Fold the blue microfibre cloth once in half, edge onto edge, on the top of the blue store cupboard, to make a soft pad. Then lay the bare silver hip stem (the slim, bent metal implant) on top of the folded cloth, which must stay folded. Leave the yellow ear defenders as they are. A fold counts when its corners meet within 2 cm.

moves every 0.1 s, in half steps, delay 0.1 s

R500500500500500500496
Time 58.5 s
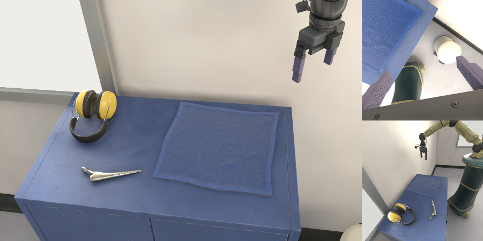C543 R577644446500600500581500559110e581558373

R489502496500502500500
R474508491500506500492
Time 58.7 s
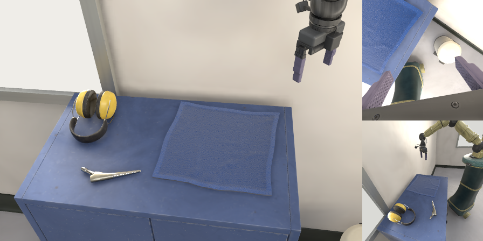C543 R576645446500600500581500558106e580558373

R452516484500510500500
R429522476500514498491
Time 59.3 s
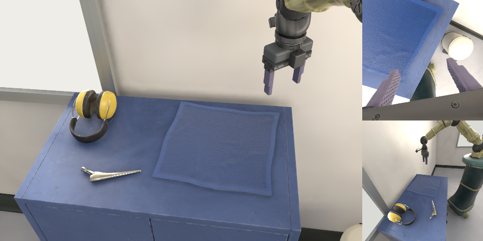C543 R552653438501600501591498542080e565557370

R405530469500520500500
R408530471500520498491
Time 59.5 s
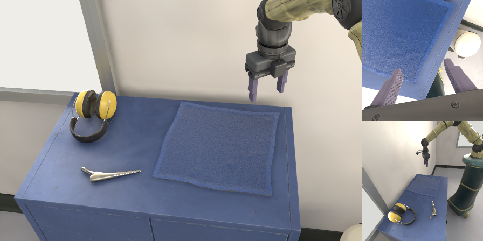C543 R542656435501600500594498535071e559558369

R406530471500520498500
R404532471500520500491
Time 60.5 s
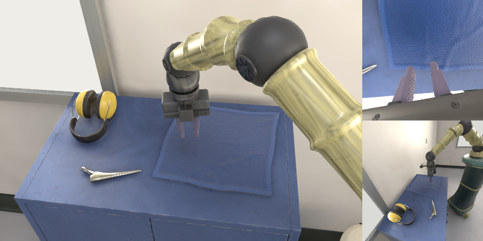C543 R492674418504600499600496497026e525576361

R417548475500522500500
R425554475500522500500
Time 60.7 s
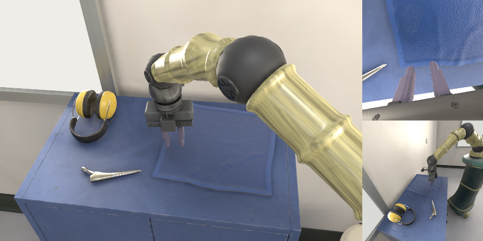C543 R483679415505600499599495488026e520582360

R441548480500518500500
R458538486502512500500
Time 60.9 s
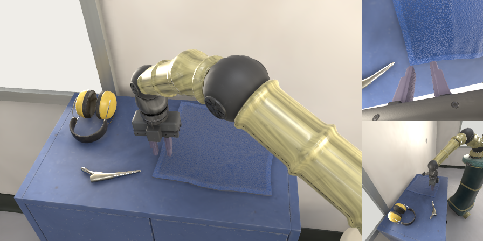C543 R476685412505600498598495481026e515589358

R478520494502508500500
R493508497
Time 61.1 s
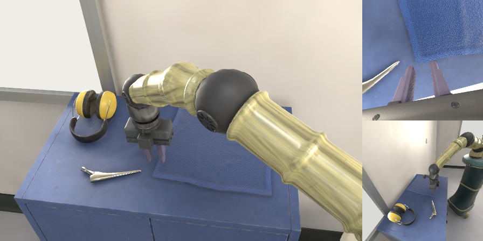C543 R473687411506600499597494478026e514593358

hold
hold
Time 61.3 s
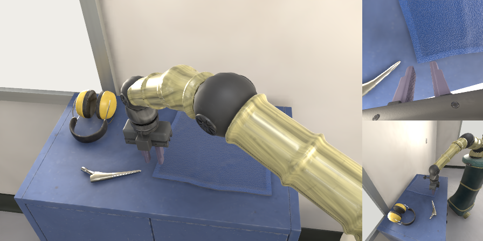C543 R473688411505600499597494478026e513593358

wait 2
R496516501
R492536500
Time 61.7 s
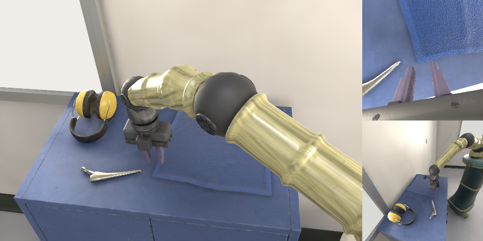C543 R473688411505600499597495478026e513594358

R489548498500502500500
R489548498
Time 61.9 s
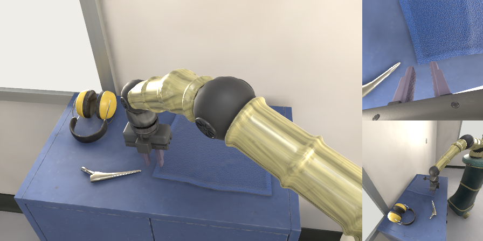C543 R472693411505600499597494478026e512598359

R493536497
R498526498
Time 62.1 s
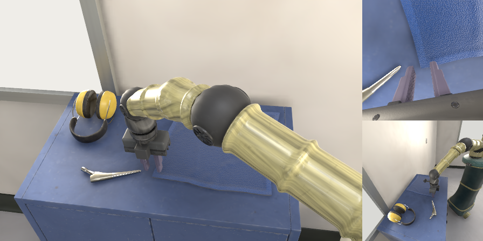C543 R471698411505600499597494477026e512602359

R500518500
R500516500
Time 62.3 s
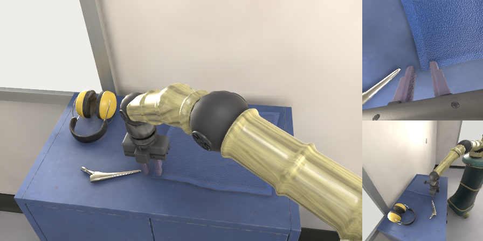C543 R470700411505600499597495477026e512604359

hold
hold
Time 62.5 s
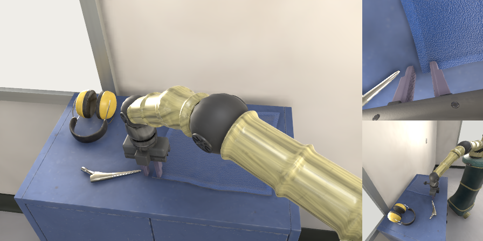C543 R470701411505600499597495477026e512605359

hold
R504504499500500500492
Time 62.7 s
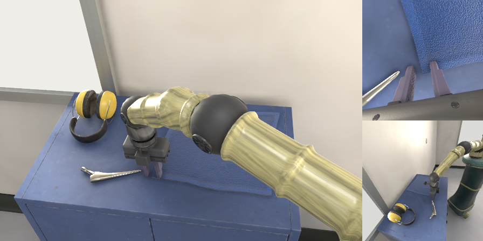C543 R470701411505600499597495477026e512605359

R508506498500500500482
R512506497
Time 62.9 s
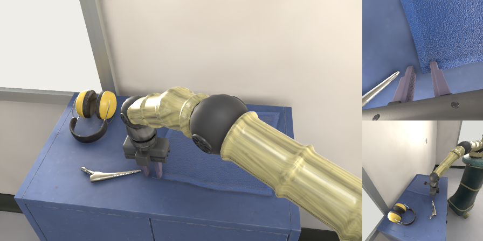C543 R471701411505600499597494477016e512604359

R510508498498500500495
R508508498
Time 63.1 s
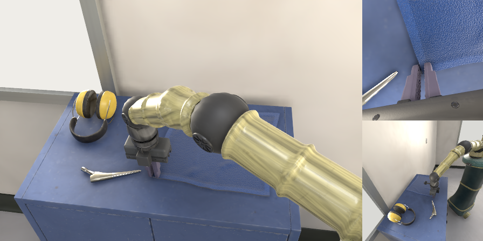C543 R472701411505600499597495477005e512603359

R508506498
R508488498500500502500
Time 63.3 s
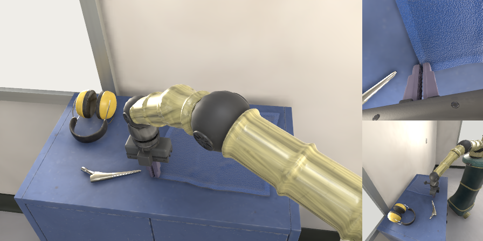C543 R472701411505600499597495477005e512602359

R510464498502498508500
R518432496503496514500
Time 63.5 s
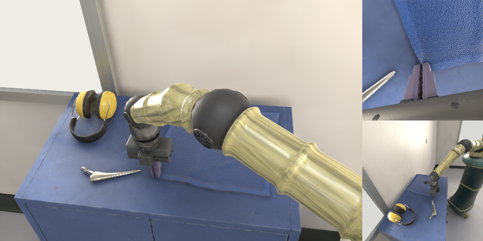C543 R473699410504600499597496477003e513597359

R531410491503496516500
R546406486501496516500
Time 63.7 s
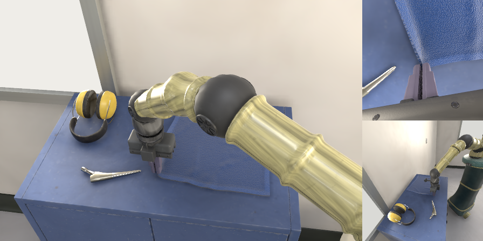C543 R475691410498600500598502479003e517585358

R558412484502496518500
R570424481502496518500
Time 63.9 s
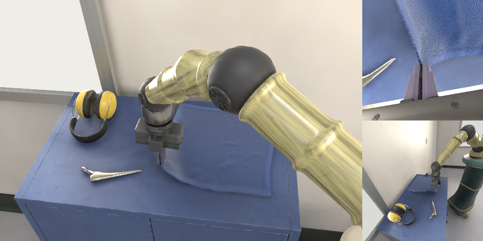C543 R480681408492600501598508480003e524572358

R581434477502494518500
R588450473501494516500
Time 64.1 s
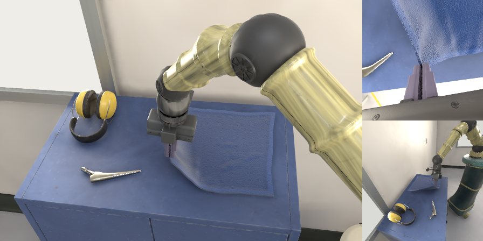C543 R488674407485599502597515482003e534561357

R594462472501496516500
R596478471501496516500
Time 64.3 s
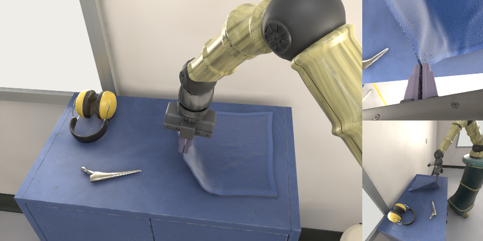C543 R498669404479598503596521484003e545554357

R599494473501496516500
R599512473501494516500
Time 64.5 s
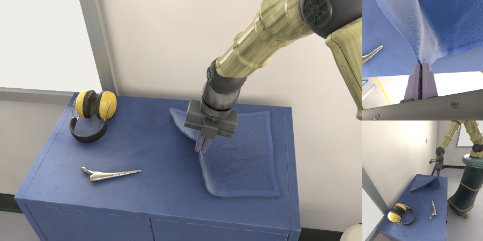C543 R509667401473596503595527486003e556549359

R597526473501494516500e620498534
R589538475501496516500e621518542
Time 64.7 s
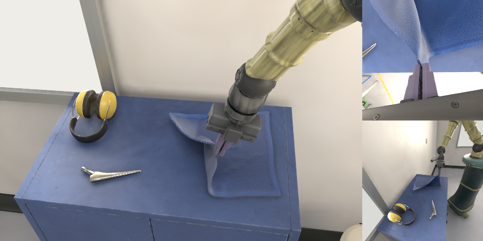C543 R519669398467594503594533488003e569549363

R581546477501496514500
R560540483503496512500
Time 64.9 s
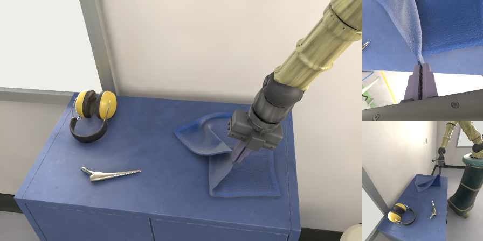C543 R528673396462592503592538490003e582552368

R539528490502498510500
R519514494
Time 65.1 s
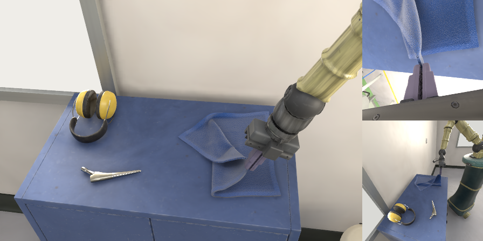C543 R534677394458591504590542491003e592556371

hold
R500500500
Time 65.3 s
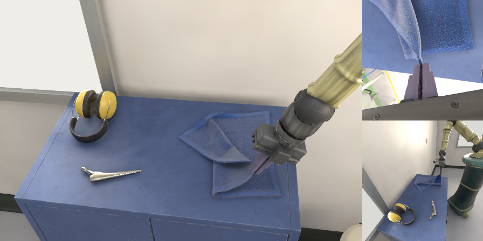C543 R536678394457590504590543491003e594557371

hold
hold
